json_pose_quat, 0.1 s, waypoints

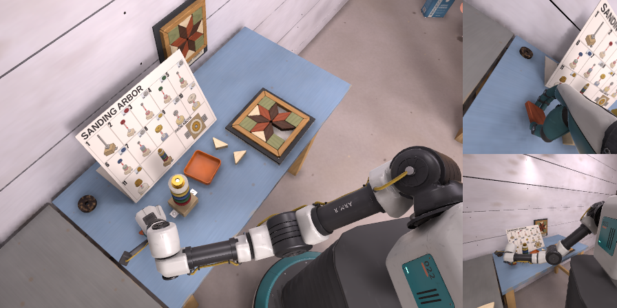R 600 -310 30, 0 0 -100, 42 -91 0, 32, tips 15 23 124, 23 70 125, 6 70 125, -10 41 60, -21 41 54. Base. Camera 440 14 1051, -11 -47 -88, -98 18 3
{"arm": {"position": [0.600, -0.310, 0.030], "rotation": [0.002, 0.976, 0.218, 0.001], "gripper": 0.032, "thumb": [0.015, 0.023, 0.124], "index": [0.023, 0.070, 0.125], "middle": [0.006, 0.070, 0.125], "ring": [-0.010, 0.041, 0.060], "little": [-0.021, 0.041, 0.054]}, "base": [0.000, 0.000, 0.000]}

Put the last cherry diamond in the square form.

{"arm": {"position": [0.600, -0.311, 0.078], "rotation": [0.001, 0.975, 0.224, -0.001], "gripper": 0.017, "thumb": [0.015, 0.027, 0.123], "index": [0.023, 0.067, 0.125], "middle": [0.006, 0.067, 0.124], "ring": [-0.010, 0.040, 0.061], "little": [-0.021, 0.040, 0.053]}}
